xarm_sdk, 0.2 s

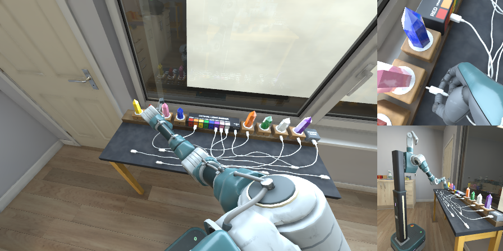R 673 -239 49, 63 3 -78, -59 -63 -50, 1, tips 18 35 107, 19 57 108, 7 45 63, -10 43 56, -22 41 51. Base. Head -35 48. Camera 119 -48 694, 55 -38 -75, -57 -82 0
arm.set_servo_cartesian([672.8, -238.9, 48.7, -147.0, -22.4, -57.0])
arm.set_gripper_position(8)
arm.move_thumb(18.2, 35.1, 106.5)
arm.move_index(18.7, 57.5, 108.3)
arm.move_middle(6.7, 44.7, 63.0)
arm.move_ring(-10.1, 43.1, 55.8)
arm.move_little(-21.9, 41.3, 50.9)
base.move(0.0, 0.0, 0.0)
head.move(-34.9, 48.0)

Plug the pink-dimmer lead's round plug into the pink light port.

arm.set_servo_cartesian([672.5, -239.5, 47.2, -146.9, -22.3, -57.2])
arm.set_gripper_position(0)
arm.move_thumb(20.9, 57.8, 91.2)
arm.move_index(23.3, 35.5, 91.2)
arm.move_middle(6.7, 44.7, 62.9)
arm.move_ring(-10.4, 42.5, 56.0)
arm.move_little(-21.5, 41.3, 50.8)
base.move(0.1, -0.1, 0.0)
